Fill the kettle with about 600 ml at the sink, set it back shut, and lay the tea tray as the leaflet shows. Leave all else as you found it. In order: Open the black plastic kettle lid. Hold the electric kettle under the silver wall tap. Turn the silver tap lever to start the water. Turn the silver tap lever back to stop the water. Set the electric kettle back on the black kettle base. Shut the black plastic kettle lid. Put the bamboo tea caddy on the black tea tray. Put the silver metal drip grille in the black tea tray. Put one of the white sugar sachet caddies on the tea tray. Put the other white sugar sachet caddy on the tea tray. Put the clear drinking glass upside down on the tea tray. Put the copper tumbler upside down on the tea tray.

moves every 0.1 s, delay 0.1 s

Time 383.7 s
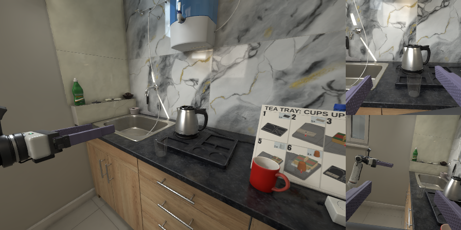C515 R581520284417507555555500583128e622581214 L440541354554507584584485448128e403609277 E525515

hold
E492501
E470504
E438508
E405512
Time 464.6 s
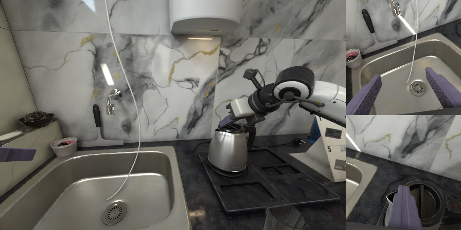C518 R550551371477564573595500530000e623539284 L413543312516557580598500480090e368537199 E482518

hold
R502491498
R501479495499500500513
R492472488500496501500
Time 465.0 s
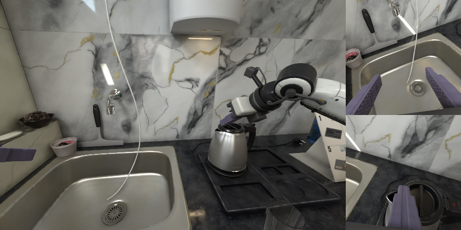C518 R550547369477564573595500530000e622538285 L413543312516557580598500480090e368537199 E482518

R482475480501491501535
R473487474502487501500
R465499471503484501540
R461505470502482502524e504501494
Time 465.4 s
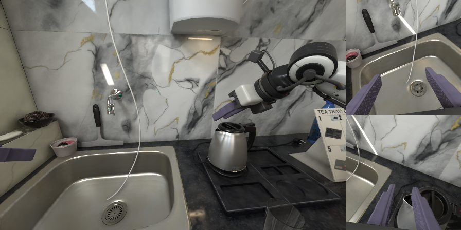C518 R539541359463562569588500547053e622537284 L413543312516557580598500480090e368537199 E482518

R461505469502481502527
R463505469502482502500
R465505471502483502511
R472504477502487501500
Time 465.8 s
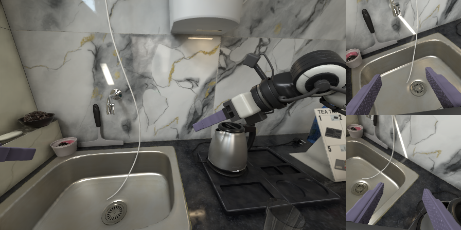C518 R522543345444559559573500568090e623537283 L413543312516557580598500480090e368537199 E482518

R480503483501490501500
R489502491
hold
hold
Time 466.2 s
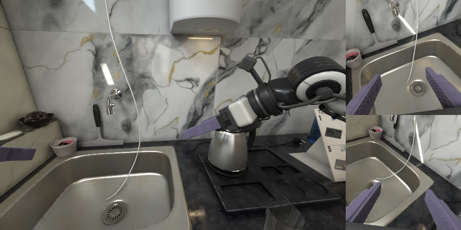C518 R517544341439557554567500575090e623537284 L413543312516557580598500480090e368537199 E482518

hold
B499500499
B497500495
B495500488
B493500482
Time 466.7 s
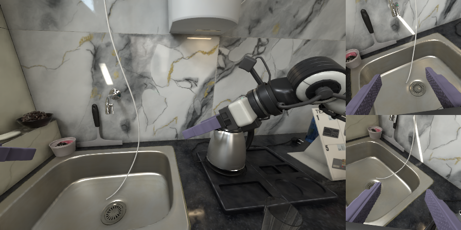C518 R517544341439558554567500575090e623537284 L413543312516557580598500480090e368537199 E482518

B491500476
B488500470
R501499499 L501500500 B485501464
B483501458
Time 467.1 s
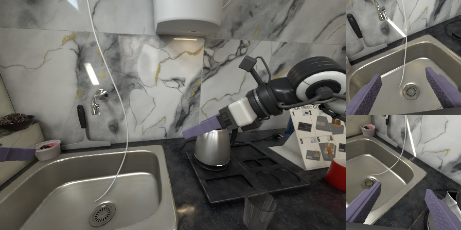C518 R517544341439558554567500575090e623537284 L413543312516557580598500480090e368537199 E482518

B482501453
L500500501 B480501448
R501500500 B477501444
R501500500 B475501439
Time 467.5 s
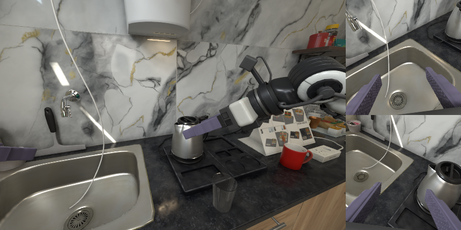C518 R517543341439558554567500575090e623537283 L413543312516557580598500480090e368536199 E482518

L501499499 B474501435
B473502431
B472502428
L500500500 B470502425
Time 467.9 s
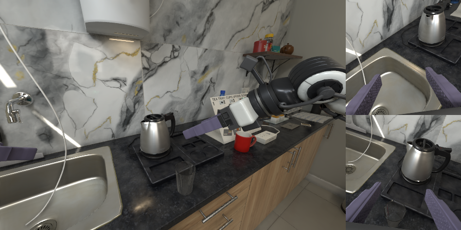C518 R517544341439557554567500575090e623538283 L413543312516557580598500480090e368536199 E482518

B469502422
B468503420
B468503419
R500500499 L500500500500501500500 B467502418
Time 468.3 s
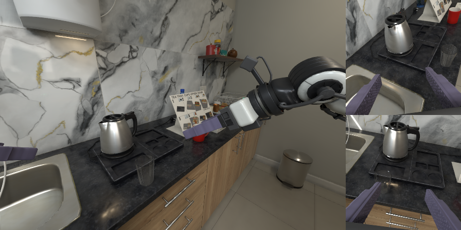C518 R517543341439557554567500575090e623538284 L413543313516557580598500480090e368536199 E482518

B467502416
L500499499500500500500 B466503416
B467503416
B467502417
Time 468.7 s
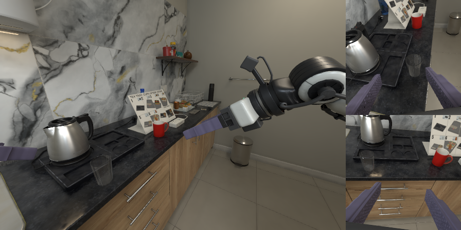C518 R518544341439557554567500575090e623538283 L413543312517558580598500479090e368536199 E482518

R500500501 B467502418
B468502420
B469503421
B470503424
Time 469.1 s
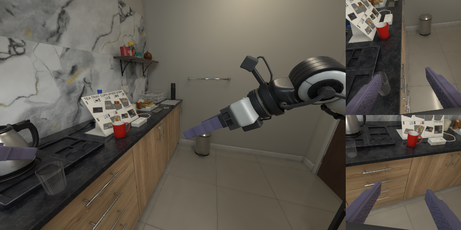C518 R518543341439557554567500575090e620538288 L413543312517558580598500479090e368536197 E482518

B471502427
L500500500 B472501430
B473501433
R499500500 B475502437
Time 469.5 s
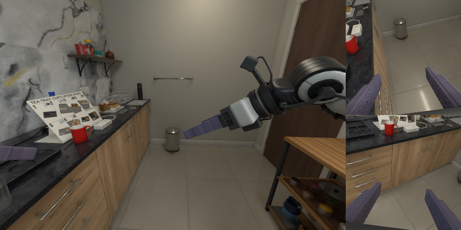C518 R518543341439557554567500575090e621538288 L413543312517558580598500479090e368536197 E482518

B477502442
B479501447
B481500452
L500500499 B483500456
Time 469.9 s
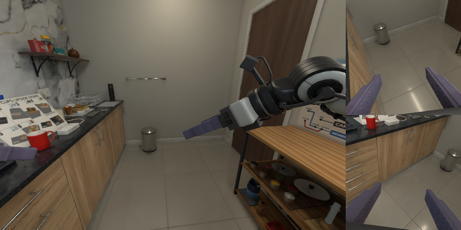C518 R517543341439557555567500575090e621538286 L413543312517558580598500479090e368536198 E482518

B485501462
R499500500 L499500500 B487501468
L499500500 B489500474
B492500480
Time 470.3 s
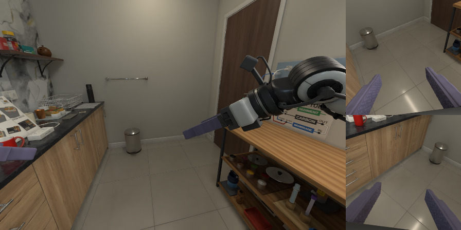C518 R517543341439557555567500575090e623538284 L413543312517557580598500479090e368536199 E482518

B495500486
R498500500 L498501500 B497500492
hold
hold
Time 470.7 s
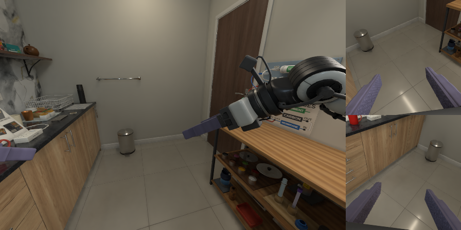C518 R517543341439557555567500575090e623537284 L413543312517557580598500479090e368537199 E482518

hold
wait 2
B501500500
B504500500
B508500500
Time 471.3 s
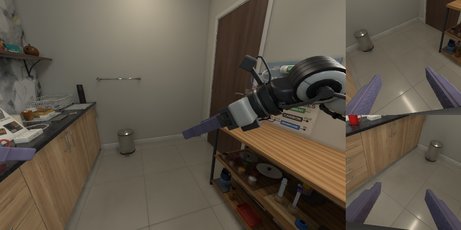C518 R517543341439557555567500575090e623537284 L413543312517557580598500479090e368537199 E482518

B513500500
B518500500
B523500500
B528500500
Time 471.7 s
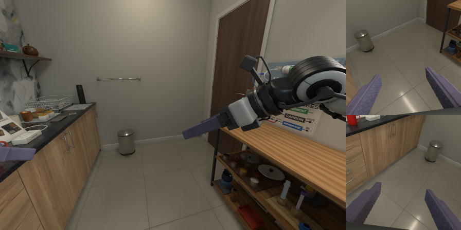C518 R517543341439557555567500575090e623537284 L413543312517557580598500479090e368537199 E482518

B533500500
B537500500
B541500500
B545500500
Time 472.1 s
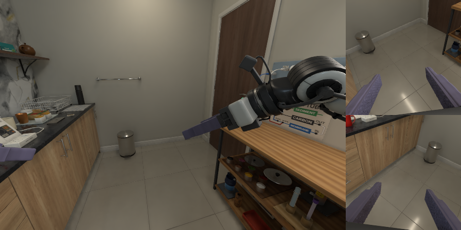C518 R517543341439557555567500575090e622537286 L413543312517557580598500479090e367537201 E482518

B549500500
B552500500
B556500500
B559500500
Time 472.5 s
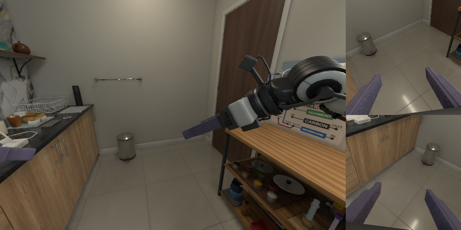C518 R517543341439557555567500575090e623537284 L413543312517557580598500479090e368537199 E482518

B562500500
B564500500
B567500500
B569500500
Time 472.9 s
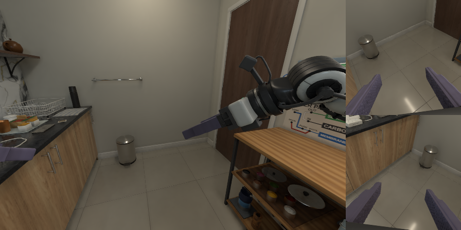C518 R517543341439558555567500575090e622537288 L413543312517557580598500479090e367537203 E482518

B570500500
B571500500
B573500500
B574500500
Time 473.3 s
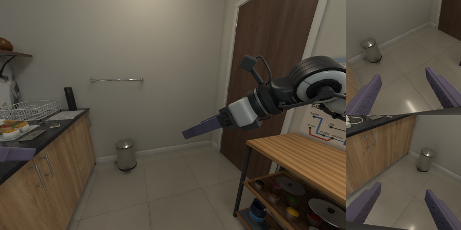C518 R517543341439557555567500575090e621537288 L413543312517557580598500479090e367537203 E482518

B574500500
B573500500
B573500500
B573500500
